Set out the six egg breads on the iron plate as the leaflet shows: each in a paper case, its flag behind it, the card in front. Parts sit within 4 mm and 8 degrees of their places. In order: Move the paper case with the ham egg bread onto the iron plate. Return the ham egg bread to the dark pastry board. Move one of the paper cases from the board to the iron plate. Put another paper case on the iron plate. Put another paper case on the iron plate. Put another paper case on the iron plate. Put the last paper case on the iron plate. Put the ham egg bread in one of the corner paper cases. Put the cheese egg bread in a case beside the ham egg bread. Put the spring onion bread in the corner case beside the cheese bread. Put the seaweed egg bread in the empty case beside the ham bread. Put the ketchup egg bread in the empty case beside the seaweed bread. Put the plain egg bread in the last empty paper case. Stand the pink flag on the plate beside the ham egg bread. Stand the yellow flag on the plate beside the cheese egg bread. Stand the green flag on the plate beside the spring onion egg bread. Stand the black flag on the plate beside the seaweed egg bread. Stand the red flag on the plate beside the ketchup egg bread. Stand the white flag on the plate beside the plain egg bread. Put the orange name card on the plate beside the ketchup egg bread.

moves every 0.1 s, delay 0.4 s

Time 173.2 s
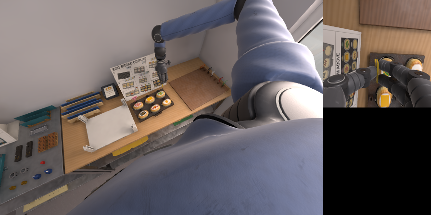C561 R499680414505600493552492415000t500489676i515510678m485511678e591548398 E469560

R458500475
R468499480
R479499486
R490499492
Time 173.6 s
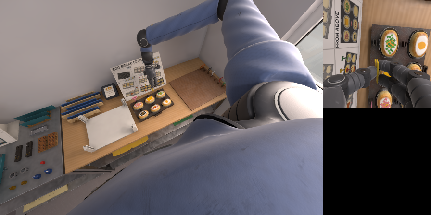C561 R479681402505600493552492415000t500489676i515510678m485511678e573550402 E469560

hold
R500498499t500507497i500495498m500494497
hold
hold
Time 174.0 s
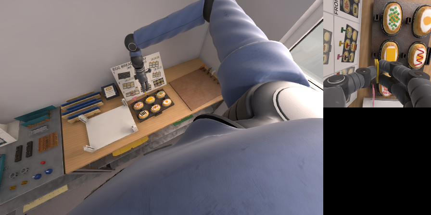C561 R465681394505600493552491415000t500489676i515510678m485511678e560551404 E469560

hold
R499499499
hold
R500499499
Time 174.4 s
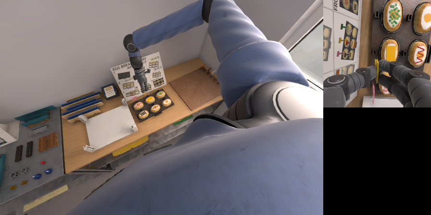C561 R464681394504600493552492415000t500489676i515510678m485511677e559552404 E469560

hold
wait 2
R502500500
R505501502501502500500
R507503503
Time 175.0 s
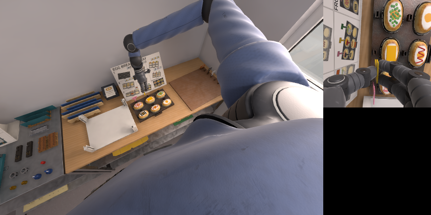C561 R464681394504600493552492415000t500489676i515510678m485511677e559552404 E469560

R507504503
R506504502
R504504501
R502505500
R501505500
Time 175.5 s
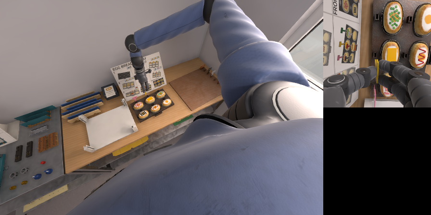C561 R466683395504600493551492414000t500489676i515510678m485511677e561552404 E469560

R500505499
R500505499
R500507498
R500508498
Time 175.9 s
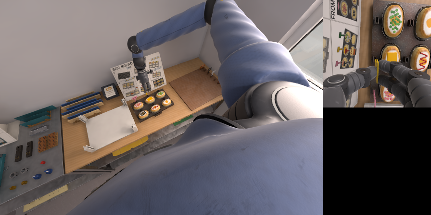C561 R468685396504600493551492414000t500489676i515510678m485511677e563554404 E469560

R500507498
R500505498
R500503498
hold
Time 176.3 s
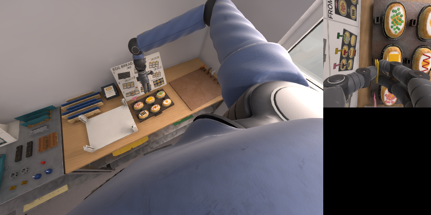C561 R468688397504600493551492414000t500489676i515510678m485511677e562556404 E469560

hold
hold
Rt500504499i500497499m500497499
Rt500501500i500499500m500499500
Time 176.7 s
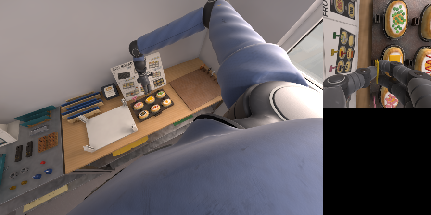C561 R468691396504600493551492414000t500489676i515510678m485511677e562557403 E469560

Rt500498500i500502500m500502500
Rt500497500i500503500m500503500
Rt500496500i500504500m500504500
Rt500495500i500505500m500505500
Rt500496500m500503500
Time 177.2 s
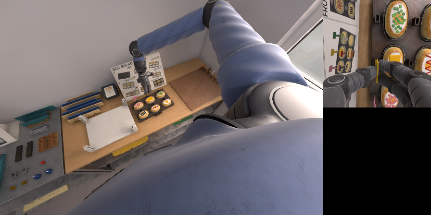C561 R468691396504600493551492414000t500489677i515511678m485511678e562557403 E469560

hold
hold
Rt500499500
R500493498
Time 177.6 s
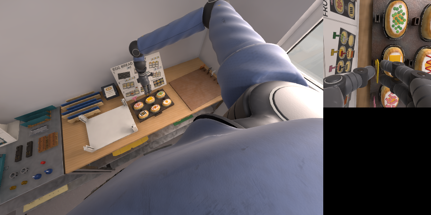C561 R468691396504600493551492414009t500484677i515515678m485516678e562557403 E469560

R500483498e501490501
R503479499t500498500i500502500m500502501
R508482500
R518488502m500502500
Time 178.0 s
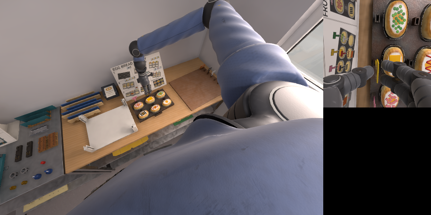C561 R469691396504600493551492414012t500482677i515517678m485517678e562557403 E469560

R530494504m500501500
R539497506
R547498506e544497491
R550499507e545496489
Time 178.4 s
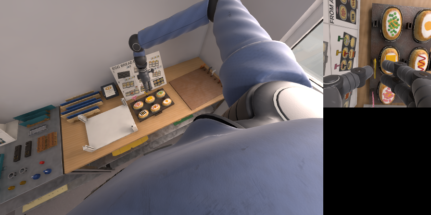C561 R471682397504600494551493414015t500480677i515518678m485518678e565551404 E469560

R551499507e548498486
R551499507e546499485
R551499507e545498484
R551498507e544498482
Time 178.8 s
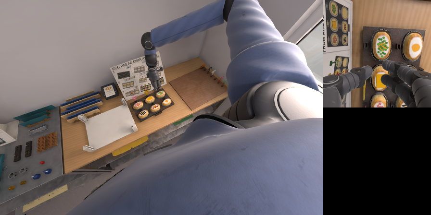C561 R490682400504600493551492414016t500480677i515519678m485518678e581550400 E469560

R553499507e545500479
R552498508500500500500e543499479
R551500507
R551499507
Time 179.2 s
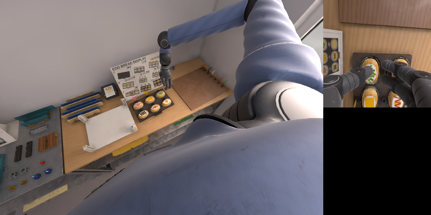C561 R512682404504600494551493414016t500480677i515519678m485518678e602548394 E469560

R551499507
R552499507
R552499507e533498475
R551498507
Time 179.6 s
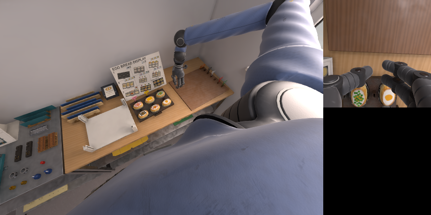C561 R535683408503600493551492414016t500480677i515519678m485518678e622548384 E469560

R550498508
R551499507
R552499507
R551499507
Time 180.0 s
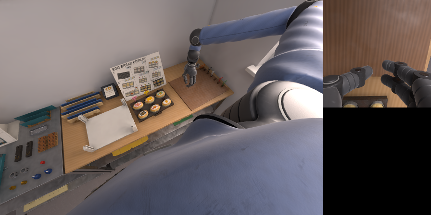C561 R558683412504600493551492414016t500480677i515519678m485518678e638549372 E469560

R551498507
R551498507
R552499507
R551499507
